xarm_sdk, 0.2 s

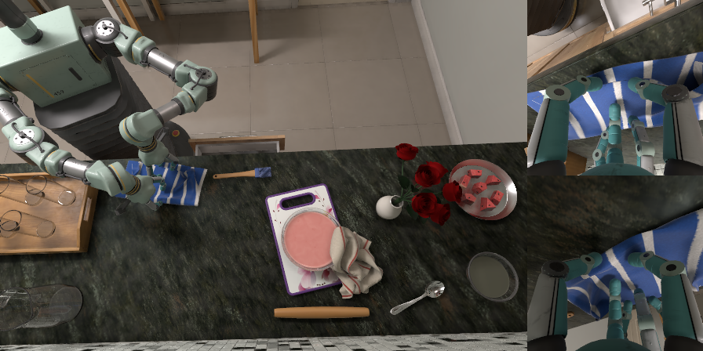R 576 141 928, -6 13 -99, -100 2 6, 41, tips 0 -29 147, 24 14 146, -25 14 147. L 491 193 928, 12 -7 -99, 28 96 -3, 41, tips 0 28 146, 24 -14 146, -25 -14 146. Base. Camera 1020 394 1899, -34 11 -93, 41 91 -4
right.set_servo_cartesian([575.9, 140.6, 927.6, 176.6, 7.6, -91.3])
right.set_gripper_position(246)
right.move_thumb(0.0, -28.8, 146.9)
right.move_index(24.4, 14.1, 146.3)
right.move_middle(-24.9, 14.3, 146.8)
left.set_servo_cartesian([491.3, 192.6, 927.6, -178.0, 7.8, 164.2])
left.set_gripper_position(243)
left.move_thumb(0.0, 28.3, 146.3)
left.move_index(24.4, -13.9, 146.2)
left.move_middle(-24.6, -14.5, 146.3)
base.move(0.0, 0.0, 0.0)

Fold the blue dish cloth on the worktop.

right.set_servo_cartesian([575.2, 141.0, 921.8, 176.5, 7.6, -91.4])
right.set_gripper_position(237)
right.move_thumb(0.0, -25.9, 147.0)
right.move_index(23.1, 13.3, 146.8)
right.move_middle(-22.5, 13.0, 146.8)
left.set_servo_cartesian([491.2, 192.6, 924.3, -178.1, 7.8, 164.1])
left.move_thumb(0.0, 26.4, 146.3)
left.move_index(24.2, -13.9, 147.2)
left.move_middle(-22.6, -13.6, 146.3)
base.move(0.0, -0.1, 0.0)
